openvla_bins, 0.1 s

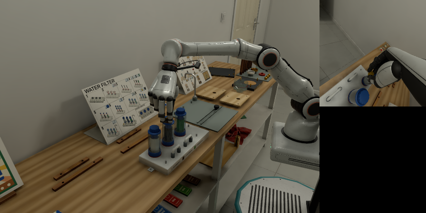R 36 47 1084, 0 89 45, -30 43 -85, 9, tips 22 50 176, 34 79 178, 9 82 178, -14 61 79, -31 60 72. Base. Camera 1517, 0 -90 -44

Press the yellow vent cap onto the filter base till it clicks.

126 148 121 128 120 123 0 128 128 128 128 128 128 128 128 128 128 128 128 128 128 128 128 128 128
